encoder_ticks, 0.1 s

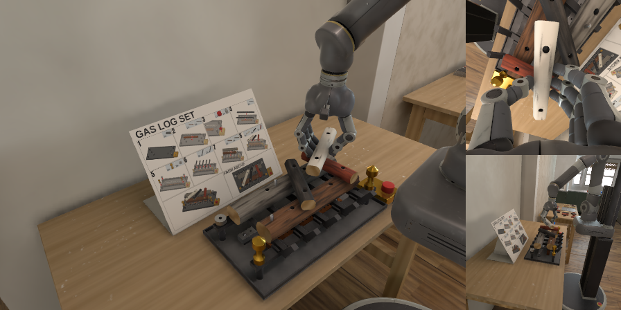R joints 59 -7 67 139 -3 49 -36, 390 57 199, 5 0 -100, 92 39 4, 29, tips 0 -29 175, 30 25 178, 0 24 178, -30 23 178. Torso joints 757. Base. Camera -3 698 644, 64 -54 -54, -67 -74 -6
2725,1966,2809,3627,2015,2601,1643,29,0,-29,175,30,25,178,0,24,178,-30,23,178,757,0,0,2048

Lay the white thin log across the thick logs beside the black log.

2711,2012,2903,3601,1969,2597,1736,15,0,-5,166,30,13,174,0,11,173,-30,12,174,757,0,0,2048
